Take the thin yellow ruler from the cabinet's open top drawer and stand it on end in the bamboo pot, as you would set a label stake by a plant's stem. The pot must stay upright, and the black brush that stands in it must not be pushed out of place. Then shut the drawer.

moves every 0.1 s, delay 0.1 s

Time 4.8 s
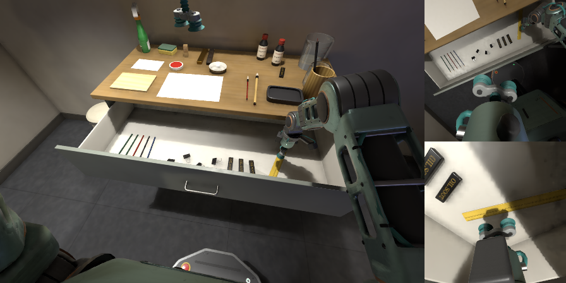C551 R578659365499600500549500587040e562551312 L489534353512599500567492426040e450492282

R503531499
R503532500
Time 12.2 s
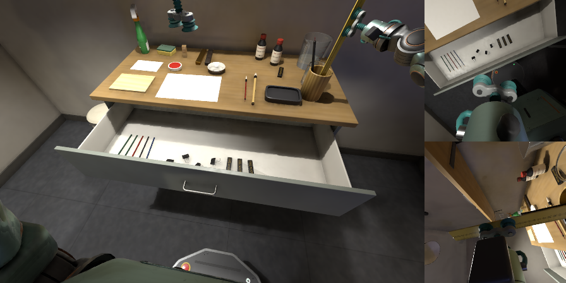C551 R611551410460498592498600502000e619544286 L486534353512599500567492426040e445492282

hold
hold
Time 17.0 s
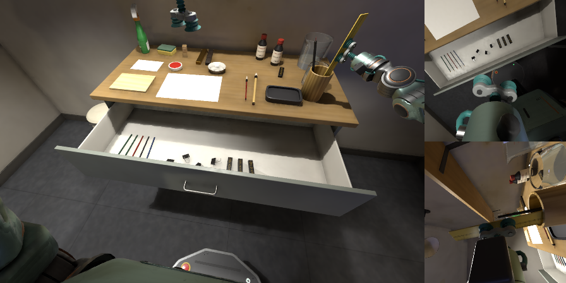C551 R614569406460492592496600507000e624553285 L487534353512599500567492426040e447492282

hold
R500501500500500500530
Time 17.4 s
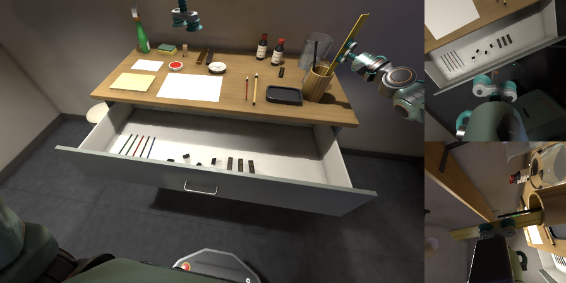C551 R615569406460492592496600507000e625554285 L488534353511599500567492426040e448492282

hold
hold
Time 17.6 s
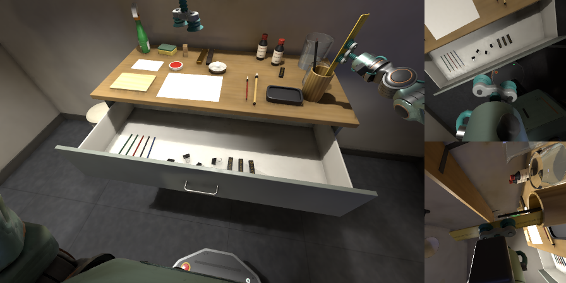C551 R615569406460493592497600507040e626554285 L489534353512599500567492426040e450492282

hold
hold
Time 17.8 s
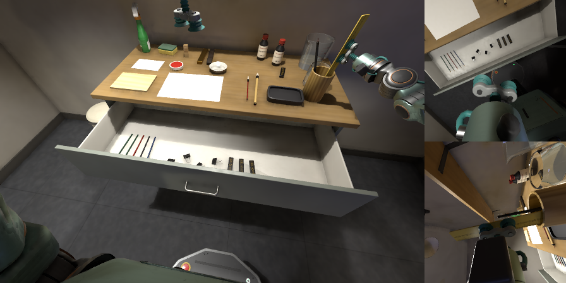C551 R615569406461492592496600507040e626554285 L489534353511599500567492426040e450492282

hold
R499499499
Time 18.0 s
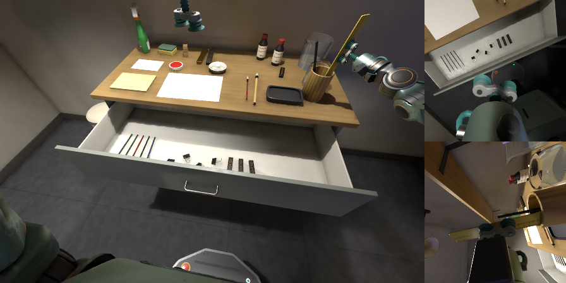C551 R615569406460492592496600507040e626554285 L489534353511599500567492426040e450492282

R501499497
R502500496
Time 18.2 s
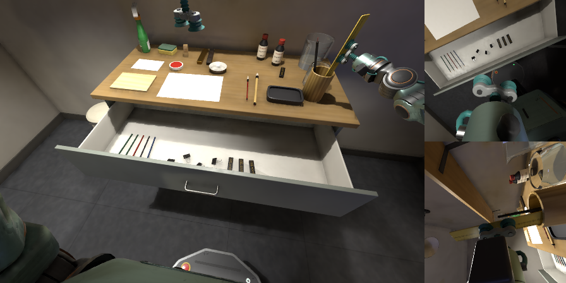C551 R616569405460492592496600507040e627554284 L489534353512599500567492426040e450492282

R501500497
R501500497
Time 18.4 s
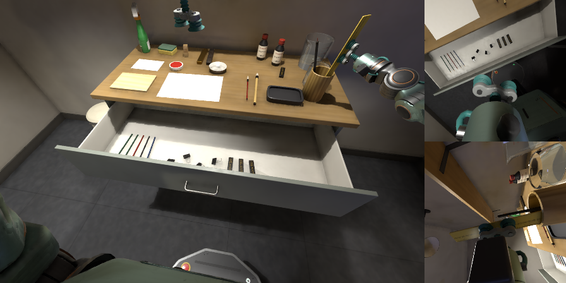C551 R616569404460492592496600507040e627553284 L489534353511599500567492426040e449492282

R501500497
R502500496
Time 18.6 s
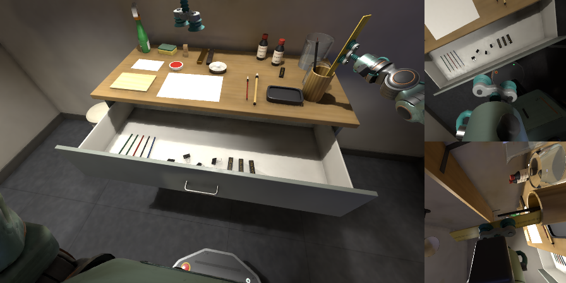C551 R616569404461492592496600507040e627553283 L489534353512599500567492426040e450492282

R502500496
R502499496
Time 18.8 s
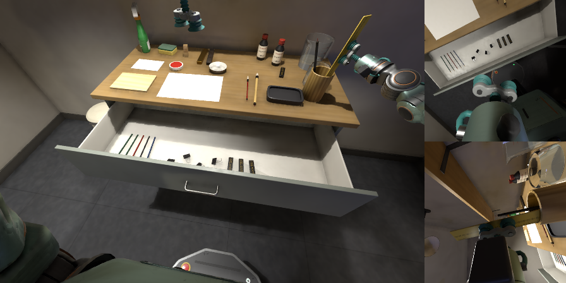C551 R616569403461492592496600507040e628553283 L489534353511599500567492426040e450492282

hold
hold
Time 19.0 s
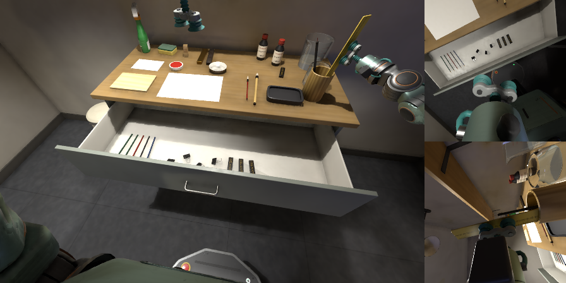C551 R617569402461492592496600507040e628552282 L489534353511599500567492426040e450492282

R499500500
hold
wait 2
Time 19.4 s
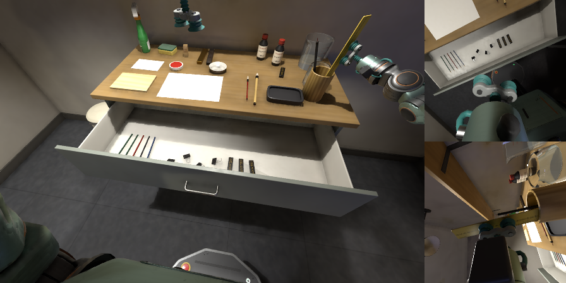C551 R617569402460492592496600507040e628552282 L489534353511599500567492426040e450492282

R501500499
hold
R501499500
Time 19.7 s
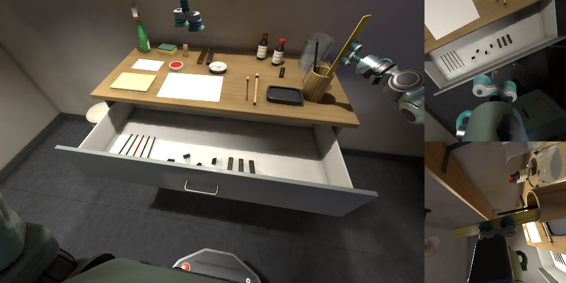C551 R617569402460492592496600507040e628553282 L489534353511599500567492426040e450492282

hold
R500500500
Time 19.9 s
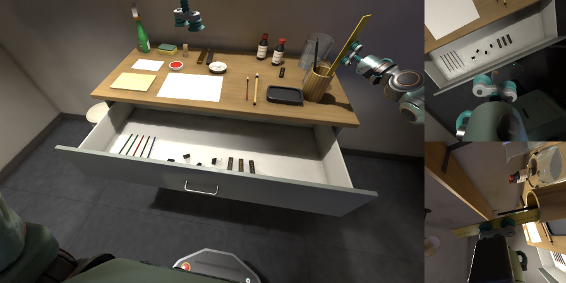C551 R617569402460492592496600507040e628552282 L489534353511599500567492426040e450492282

hold
R503499492499500499500
R506497481497499498500
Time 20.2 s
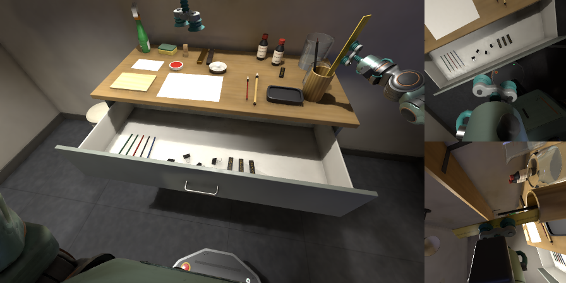C551 R617569402460493592497600507040e629552281 L489534353511599500567492426040e450492282

R505499467495497497500
R501505455493495496500
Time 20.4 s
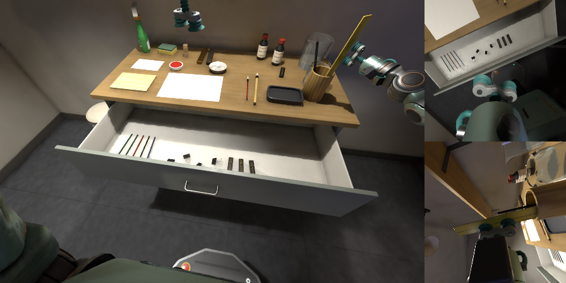C551 R619569397460496591498600504040e632548275 L489534353511599500567492426040e450492281

R493513450492493496500
R486520450492490497500
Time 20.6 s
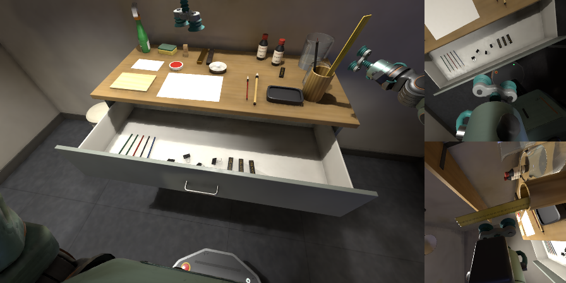C551 R618570387456501590501600499040e636544266 L489534353511599500567492426040e450492282

R481525453493488498500
R478527455494488498500
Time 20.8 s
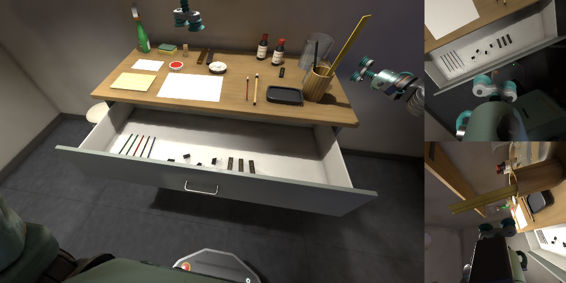C551 R615575377450507586503600494040e639542260 L489534353512599500567492426040e450492282

R477527456494488498500
R476527455494488499500
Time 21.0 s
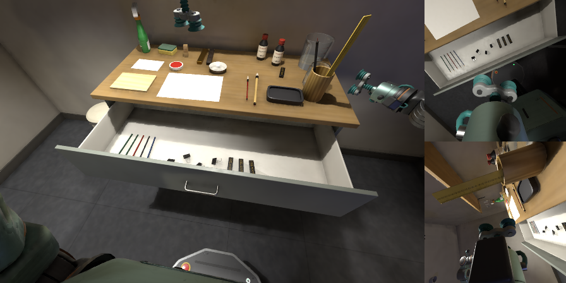C551 R610581368444511582505599490040e641542255 L489534353511599500567492426040e450492282

R475527455495488499500
R475526455495489499500
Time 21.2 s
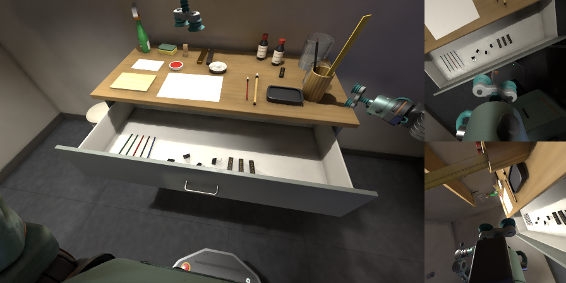C551 R605586359438514577506599487040e642542250 L489534353512599500567492426040e450492282

R475525454494489499500
R475522454494490499500
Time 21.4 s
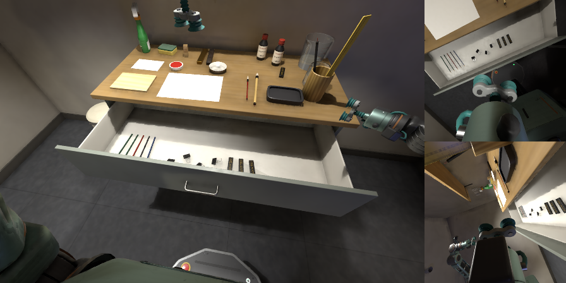C551 R600592349432517572508598484040e643542246 L489534353511599500567492426040e450492282

R475521454494490499500
R476520452494490500500
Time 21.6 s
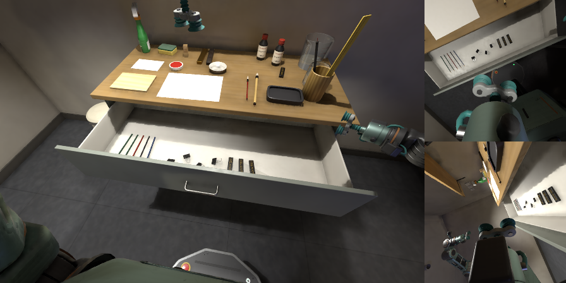C551 R594596340428520566509598481040e644541242 L489534353511599500567492426040e450492282

R477519452494491500500
R477520452494492499500
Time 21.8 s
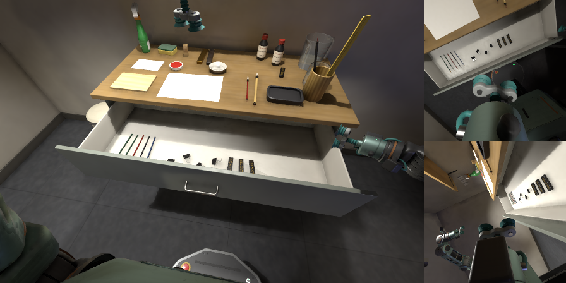C551 R590600330424522561510597477040e644540238 L489534353512599500567492426040e450492282

R478522451493493499500
R480524453493494499500e496490497
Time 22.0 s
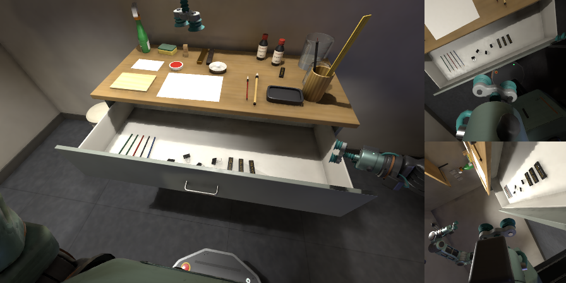C551 R585605320421525556512596474040e644539235 L489534353511599500567492426040e450492282

R483531456493495498500e494489511
R487538461493496497500e496498517
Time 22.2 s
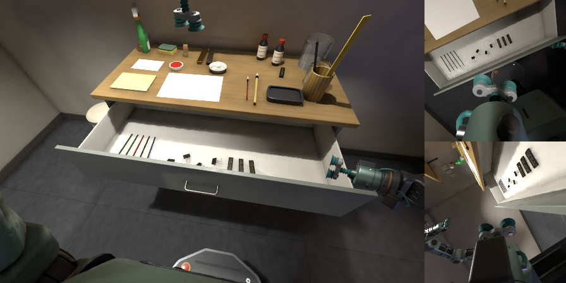C551 R580610310419528551514594470040e643537237 L489534353511599500567492426040e450492282

R491544469493498496500
R496549477494500495500
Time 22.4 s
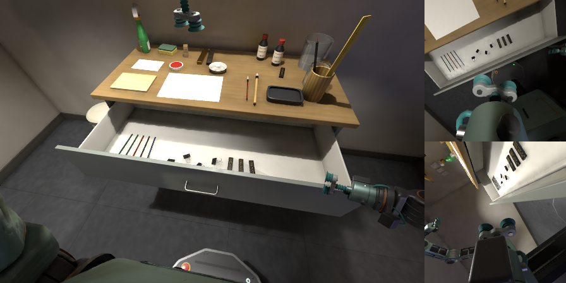C551 R578618302419533548517592466040e643538240 L489534353512599500567492426040e450492282

R500553484495502493500
R501555489495505492500
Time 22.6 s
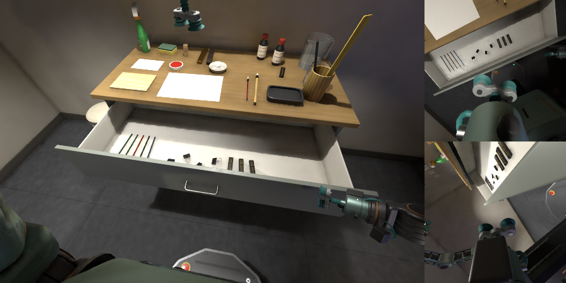C551 R577629298421538548520590462040e645545242 L489533353511599500567492426040e450492282

R500553494495508490500
R499548497496511487500
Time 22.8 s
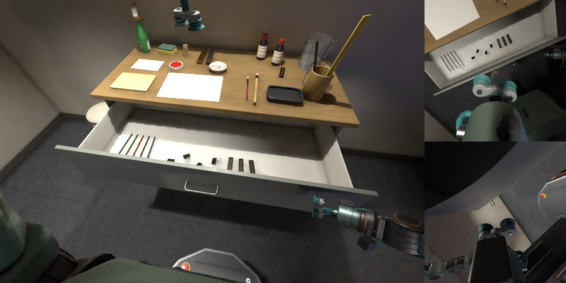C551 R577641296425544550523588458040e647553244 L489533353511599500567492426040e450492282

R497539499497512486500
R494531500497513486500
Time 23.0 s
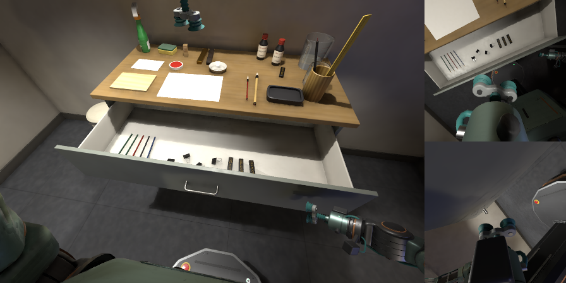C551 R577651296434552554528584453040e648560246 L489533353511599500567492426040e450492282

R492524503497514486500
R492520507498514486500
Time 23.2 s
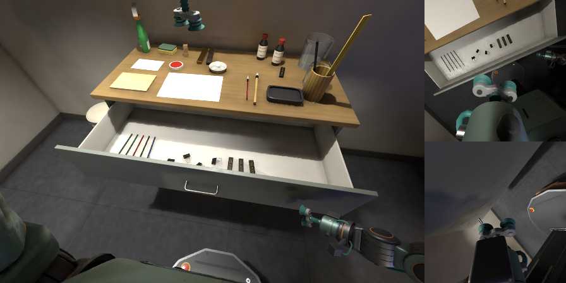C551 R576657296445559559531580449040e648566249 L489533353511599500567492426040e450492282

R495515514498511489500
R499509522499506494500
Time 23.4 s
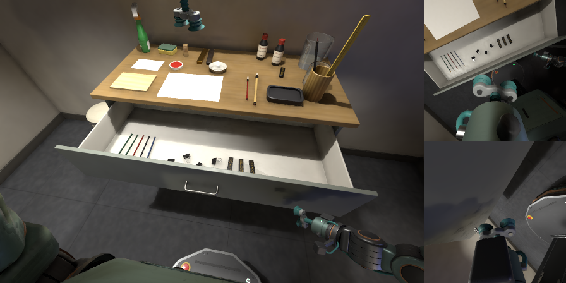C551 R574661298457565563534576444040e647570255 L489533353511599500567492426040e450492282

R502504525500503498500
R502502521500503499500
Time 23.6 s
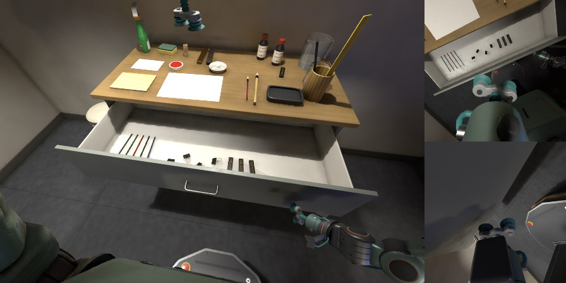C551 R575663303461567564534575443040e644569260 L489533353511599500567492426040e450492281

R503500523500504500500
R504500530501505500500
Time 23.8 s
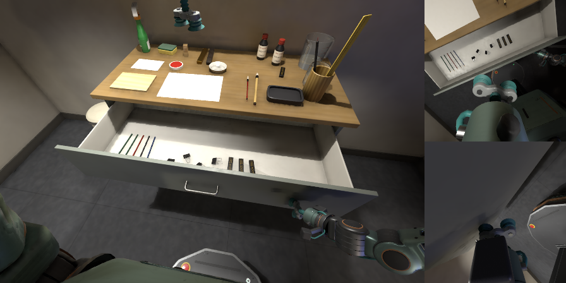C551 R575663307463567564533574442040e643569264 L489533353511599500567492426040e450492282

R505500540502506501500
R505500544501507501500
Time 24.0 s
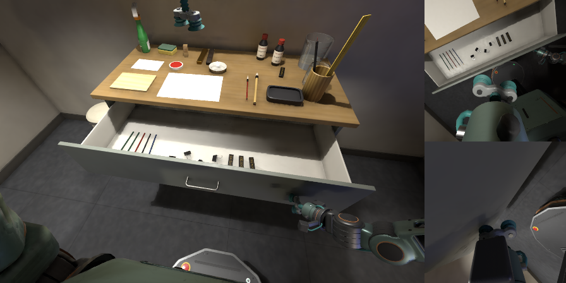C551 R576663314465566566531575441040e640568269 L489533353511599500567492426040e450492282

R506500547501508500500e485495524
R506500547501508500500 L500500500
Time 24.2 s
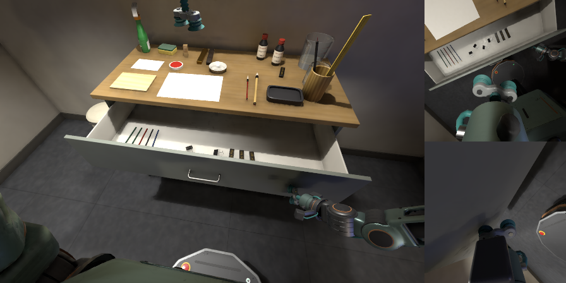C551 R577663323468565569527576440040e637567273 L489533353511599500567492426040e450492282

R507500547501508500500
R507500546502507500500
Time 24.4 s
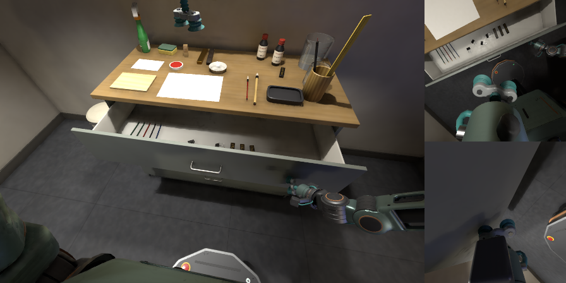C551 R579664333472565571523576440040e634566278 L489533353511599500567492426040e450492282

R506501547502507500500
R506501546501508501500
